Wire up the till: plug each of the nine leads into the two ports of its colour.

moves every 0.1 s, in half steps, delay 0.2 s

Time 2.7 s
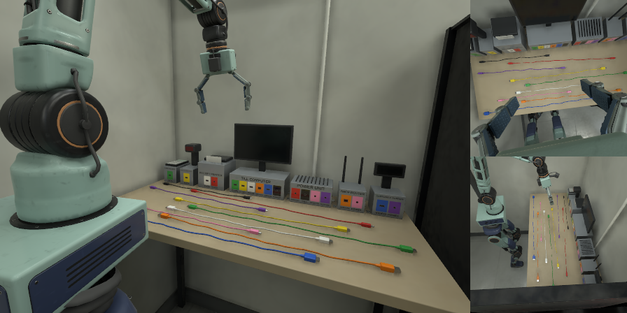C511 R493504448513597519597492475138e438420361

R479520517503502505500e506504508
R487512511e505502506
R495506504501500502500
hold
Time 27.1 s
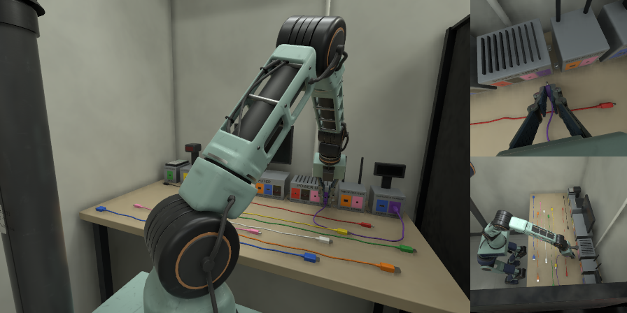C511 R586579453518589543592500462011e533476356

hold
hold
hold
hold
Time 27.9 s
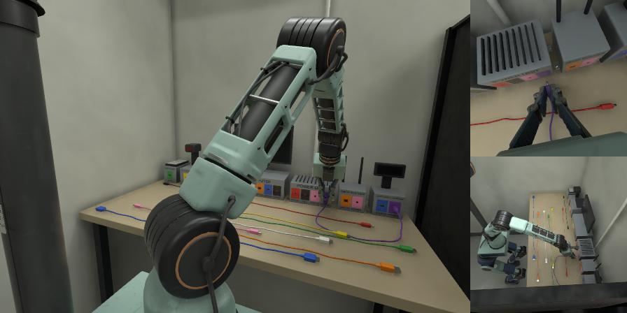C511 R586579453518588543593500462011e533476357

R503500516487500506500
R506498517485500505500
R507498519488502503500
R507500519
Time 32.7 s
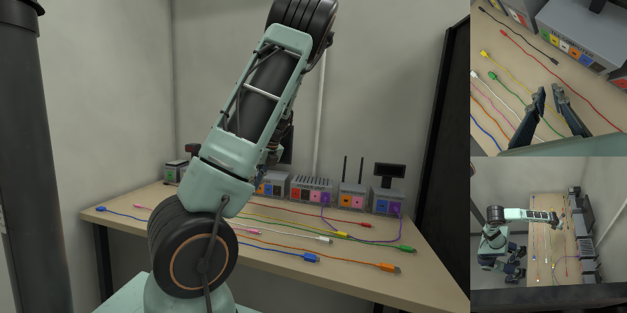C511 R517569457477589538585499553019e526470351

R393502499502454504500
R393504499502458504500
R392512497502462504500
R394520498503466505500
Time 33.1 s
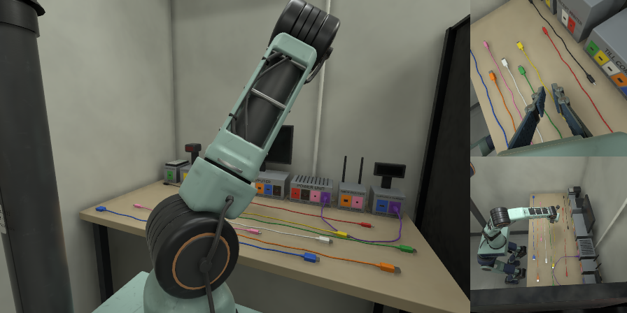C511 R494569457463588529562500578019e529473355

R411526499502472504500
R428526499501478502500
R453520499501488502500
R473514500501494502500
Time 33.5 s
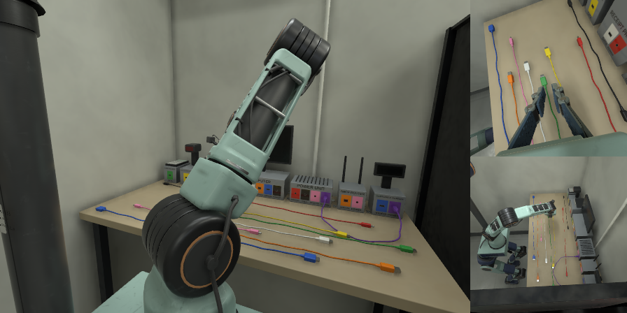C511 R473574456455587521542500591019e529477364

R488508499
hold
hold
hold
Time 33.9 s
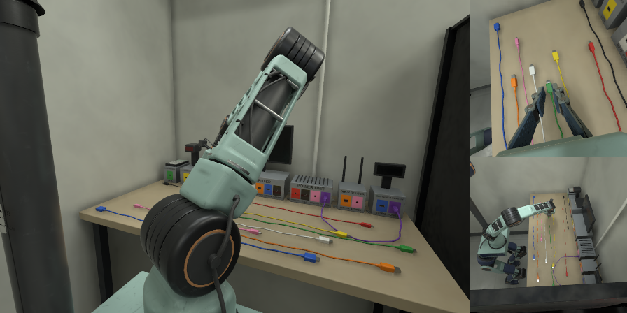C511 R468577456454587519538500593019e528479368

R496508502501500502508
R493520503503500505500
R491534504502502508500
R491540504503502510500
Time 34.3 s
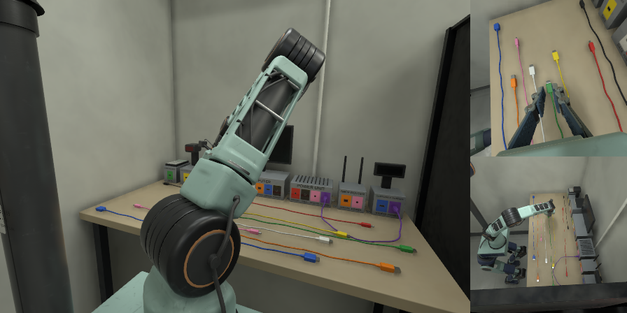C511 R467578456453586519538500593022e529480369

R490538503
R495530503
R494520501
R498512501
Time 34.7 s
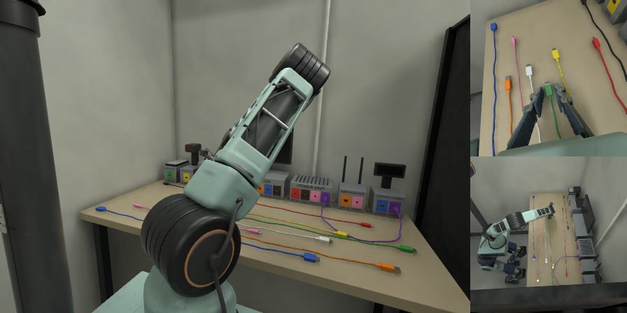C511 R465586457449583521538500592027e533485372

hold
R500508500500500500500
hold
hold
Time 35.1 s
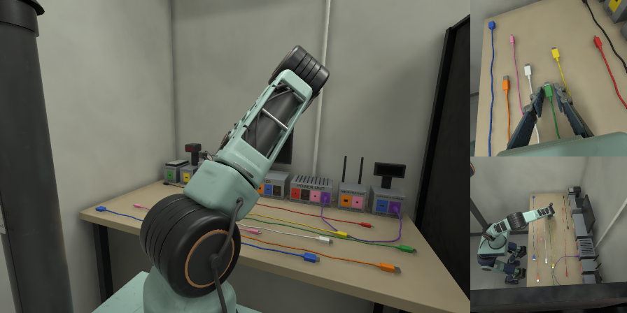C511 R465587458449583522539500592027e533486373

R500504500497500499490
R500500500499500498490
R499500498500500500475
hold
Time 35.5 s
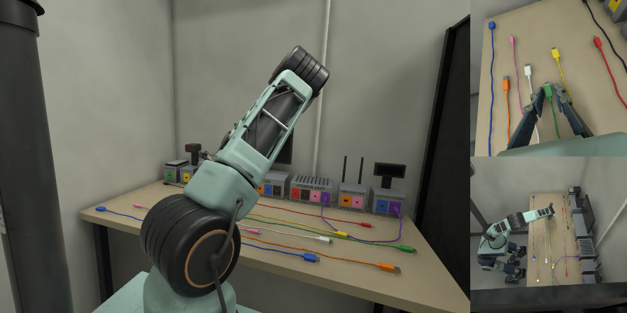C511 R465587458449583522539500592021e533486373

hold
hold
R501486502
R499470503500502500500
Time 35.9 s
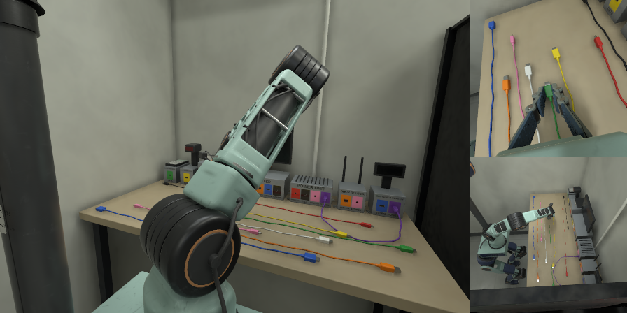C511 R465587457449583522539500592017e533486373

R498452505500512500500
R495442513500526500500
R489450528500538500500
R485464543500546500500
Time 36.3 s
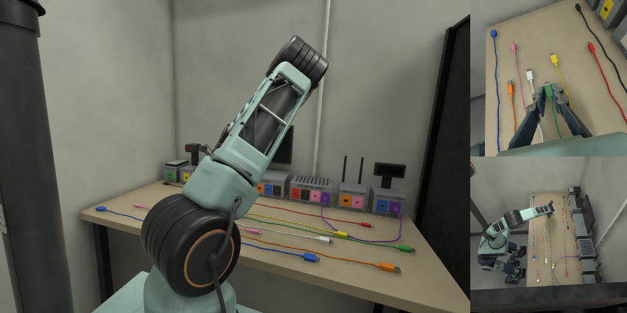C511 R465579458450583525545500589017e531482370

R483476548500552500500
R483484548502554499500
R483490548502554499500
R485494547501552497500
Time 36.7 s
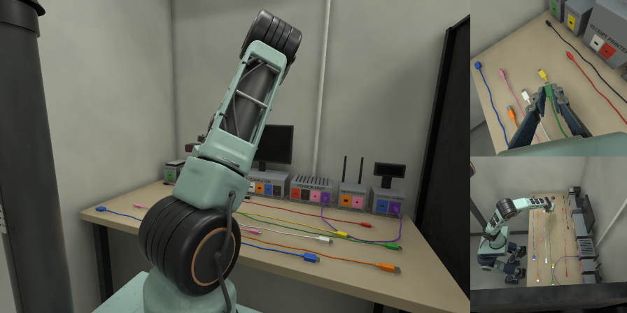C511 R461572467462583540573501568017e517473367

R486494545499552498500
R484494545502552499500
R485496547502552499500e408504516
R485498547502552499500
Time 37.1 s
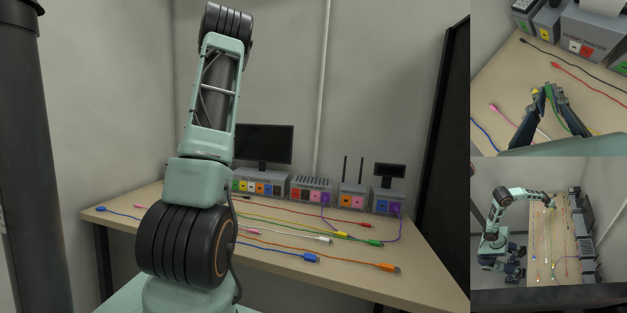C511 R458571477480584551594501535017e496468368

R484500550499552498500
R480500554501552497500
R480502561502554499500
R481502562502550499500
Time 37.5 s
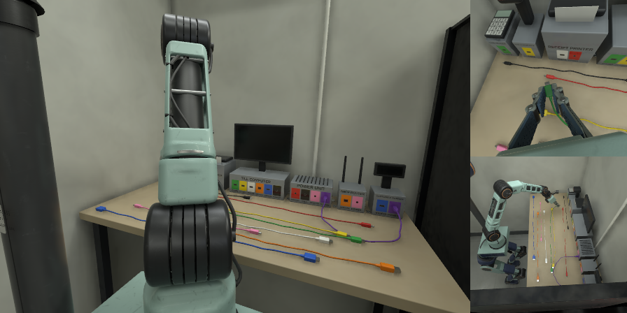C511 R454571488501584555600501498017e477471373

R482502560502540499500
R483502557502528499500
R487502546502514499500
R493502532
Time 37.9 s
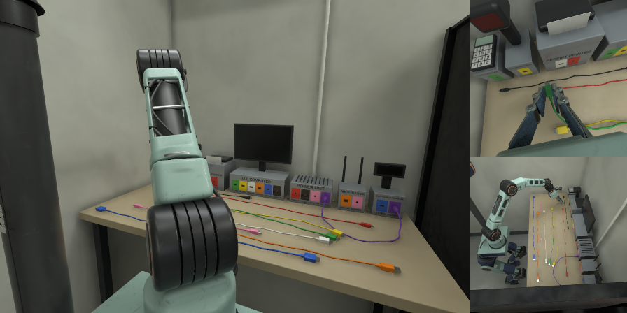C511 R450571501519584551594500465017e462482383

R498500514
hold
R500500500
hold
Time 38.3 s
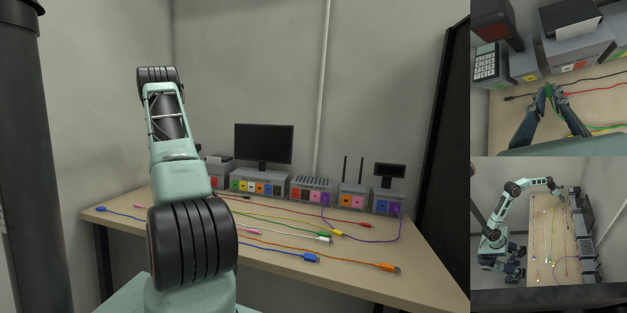C511 R448571507521583551592500462017e458490389

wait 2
B500501500
B500505500
B500512500
B500519500
B500524500
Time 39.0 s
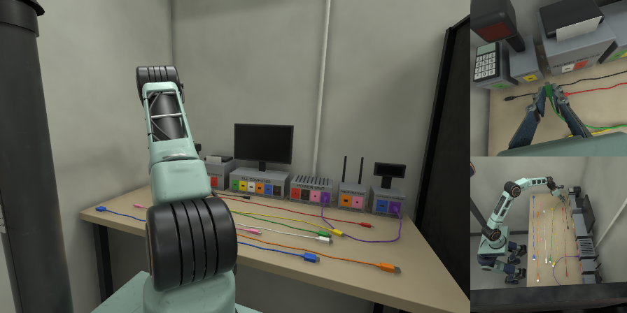C511 R448571507521583551592500462017e458490390

B500529500
B500532500
B500534500
B500534500
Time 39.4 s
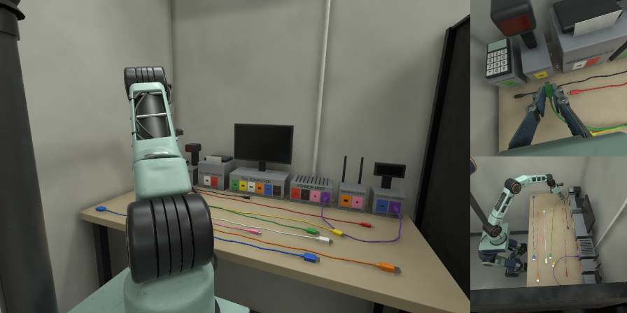C511 R439571511521583551592500462017e449490393

B500534500
B500531500
B500528500
B500523500
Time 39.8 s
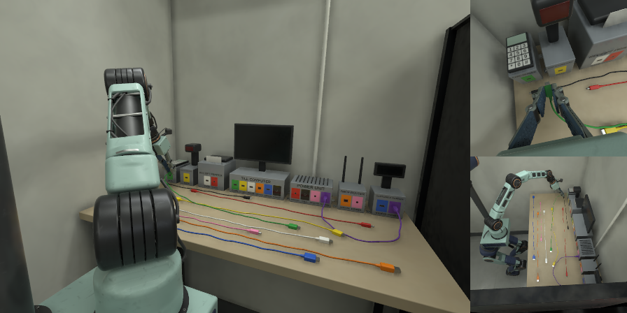C511 R425571516521583551592500462017e435490399

B500518500
B500512500
hold
hold
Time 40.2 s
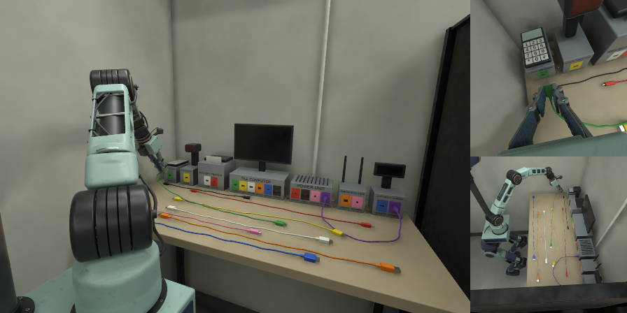C511 R415571520521583551592500462017e425490403

hold
hold
hold
hold
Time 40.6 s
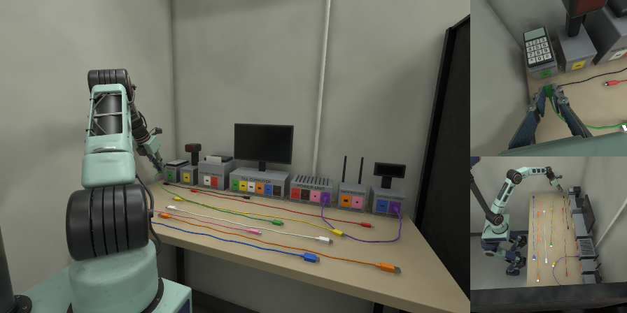C511 R414571521521583551592500462017e424490404

R500508500
R500518500
R499528503
R501532506
R503526512
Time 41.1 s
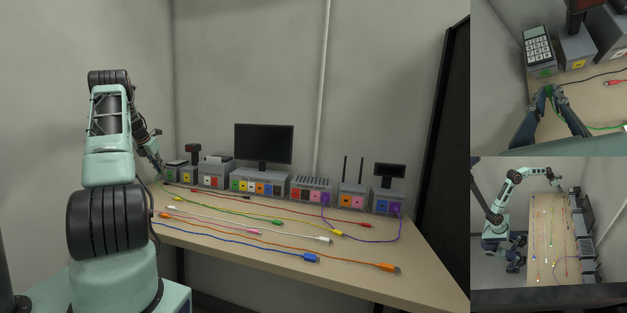C511 R414573521521583551592500462017e424490404

R507516514
R506508513
R503502510
R500498504
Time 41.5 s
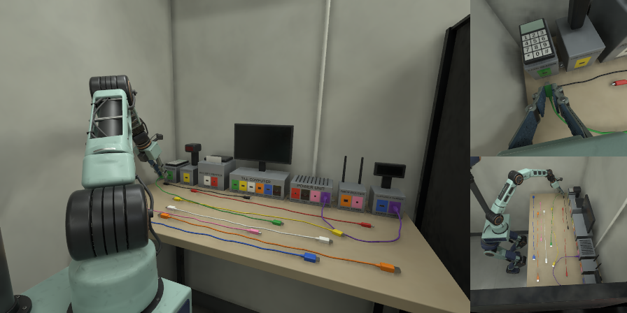C511 R415578523521583551592500462017e423494407

hold
hold
R500500504
R502502508
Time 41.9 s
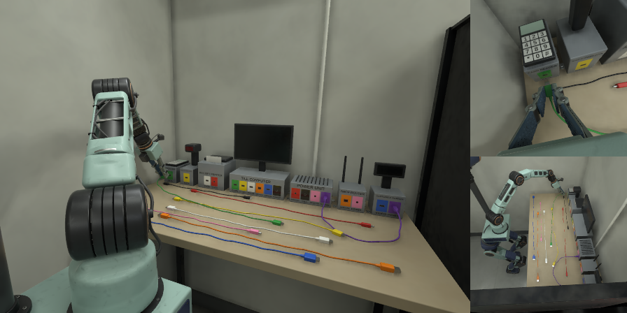C511 R415579524521583551592500462017e424495407

R503504512
R503502516
R504500518
R506500517
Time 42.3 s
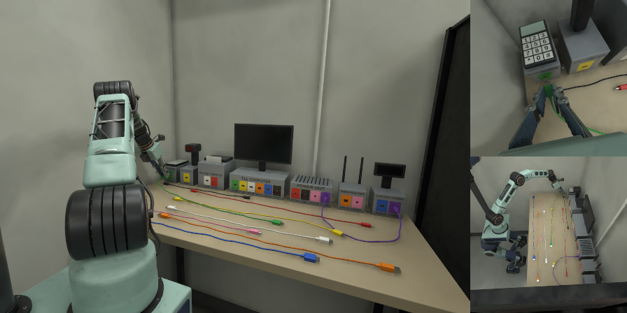C511 R416579526521583551592500462017e424496409

R508500516
R507500514
R507500514502500499500
R510498520504500498500
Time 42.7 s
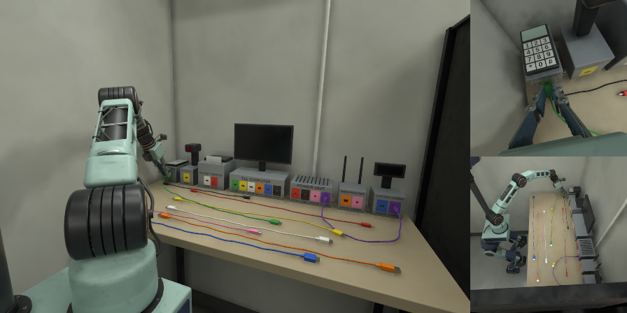C511 R417579530521583551592500462017e425499411

R510496522506500499500
R514496524
hold
R512496521
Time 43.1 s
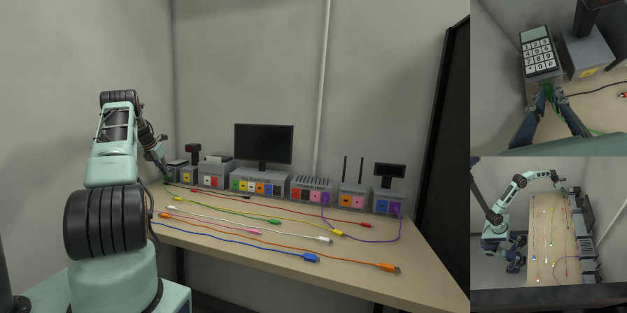C511 R418579531521584550592500461017e425501413

hold
R510496515505500497500
hold
R505496511
R503496505502500499500
R499496503
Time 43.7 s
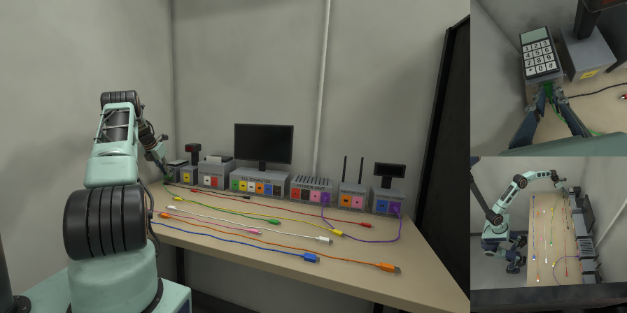C511 R418579532521583551592500461017e426502413

R497498499
hold
hold
R497496499500500500510
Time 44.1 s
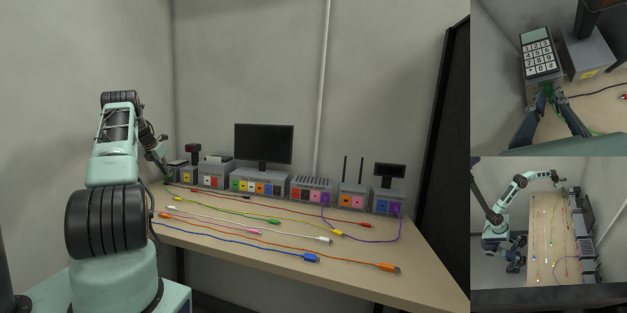C511 R418579531522583551592500461017e425501413

R497496499500500500508
hold
hold
hold
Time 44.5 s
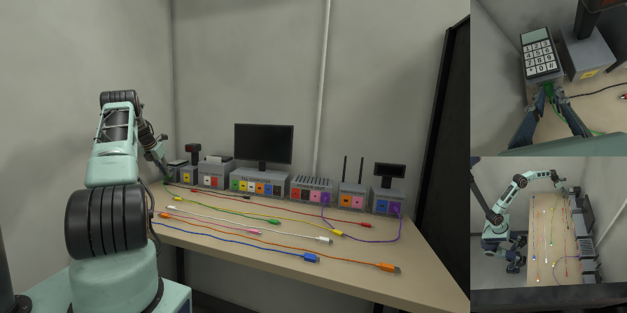C511 R418579531522583551592500461024e425501413

hold
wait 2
R500488496
R498474487
R510456471500504500500
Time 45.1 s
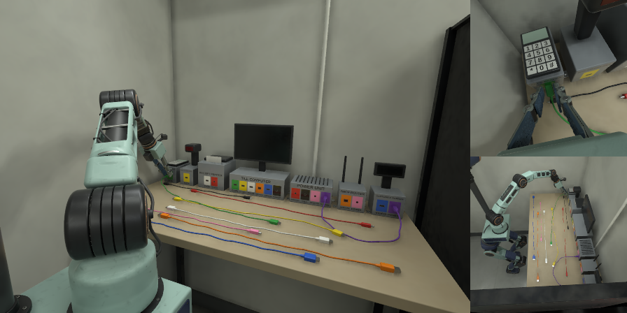C511 R417579531522583551592500461025e425501413

R527450456498510501500
R557462439499518503500
R581486429498524501500
R596498427498530501500
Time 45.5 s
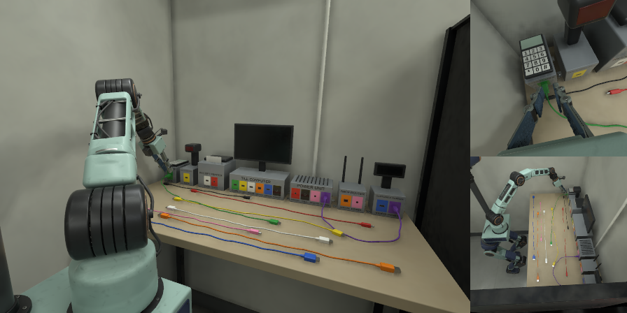C511 R420571526523583551591500458025e426493407

R595500430498534501500
R595500430498536501500
R589500430497538499500
R587500431496540500500
